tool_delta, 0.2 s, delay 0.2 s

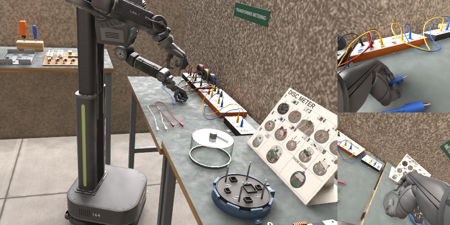R 64 379 1296, 0 100 0, 100 0 1, 12, tips 14 22 91, 14 57 92, 5 37 62, -8 34 55, -18 33 50. L 140 729 1809, 15 85 -51, -96 0 -29, 1, tips 15 -28 89, 15 -48 91, 5 -37 57, -8 -33 51, -17 -33 47. Base. Camera 731, 3 40 91, 100 -8 0

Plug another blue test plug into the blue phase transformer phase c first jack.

R500500500500500500499t500499500i501500500m500500500r500500500l500500500 L518500471500500500499t500497500i500503499m500499497r500500497l500499498 B500500500
